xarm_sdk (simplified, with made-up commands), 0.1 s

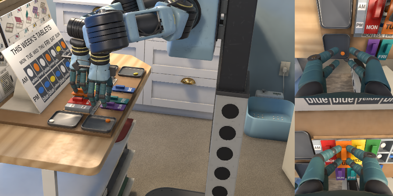R 418 88 847, 0 0 -100, 1 -100 0, 9, tips 18 -12 131, 19 12 131, -19 12 131, -19 -12 131. L 308 209 870, 0 0 -100, 2 -100 0, 22, tips 19 19 131, 19 -19 131, -19 -19 131, -19 19 131. Base. Camera -84 1421 1492, 17 -88 -43, -98 -21 3
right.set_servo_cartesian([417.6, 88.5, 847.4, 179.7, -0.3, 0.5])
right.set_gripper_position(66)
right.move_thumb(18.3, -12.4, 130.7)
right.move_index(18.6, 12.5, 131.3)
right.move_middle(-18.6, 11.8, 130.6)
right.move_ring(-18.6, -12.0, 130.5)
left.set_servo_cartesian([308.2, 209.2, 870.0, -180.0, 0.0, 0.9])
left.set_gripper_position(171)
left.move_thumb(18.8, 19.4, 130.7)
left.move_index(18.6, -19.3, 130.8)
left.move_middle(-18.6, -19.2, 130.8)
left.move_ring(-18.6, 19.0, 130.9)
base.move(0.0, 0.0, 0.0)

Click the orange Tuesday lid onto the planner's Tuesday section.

right.set_servo_cartesian([417.1, 88.4, 844.3, 179.7, -0.3, 0.5])
right.set_gripper_position(0)
right.move_thumb(18.0, -4.2, 127.6)
right.move_index(18.6, -2.8, 125.1)
right.move_middle(-18.6, -0.6, 125.5)
right.move_ring(-18.6, 0.1, 125.5)
left.set_servo_cartesian([308.2, 209.2, 869.9, -180.0, 0.0, 0.9])
left.move_thumb(18.8, 19.0, 130.7)
left.move_index(18.6, -18.5, 130.7)
left.move_middle(-18.6, -18.5, 130.7)
left.move_ring(-18.6, 18.8, 130.8)
base.move(0.0, 0.1, 0.0)
